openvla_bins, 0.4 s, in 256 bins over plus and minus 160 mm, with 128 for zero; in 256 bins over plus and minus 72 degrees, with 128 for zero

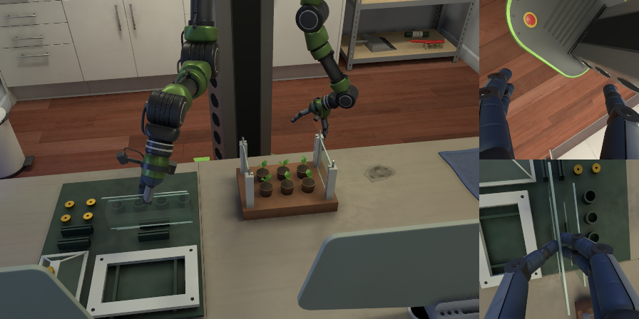R -227 89 1055, -33 66 67, -6 -73 68, 0, tips 0 -7 145, 12 7 146, -12 7 147. L 296 -134 1866, -29 65 70, -87 -48 9, 126, tips 0 75 145, 12 -74 147, -12 -74 147. Base. Camera 1640, -3 -78 -63

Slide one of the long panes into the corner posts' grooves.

128 128 128 128 128 128 0 128 128 128 128 128 128 128 128 128 128 128 128 128 128 128 255 128 128 128 128 128 128 128 128 128 128 128 128
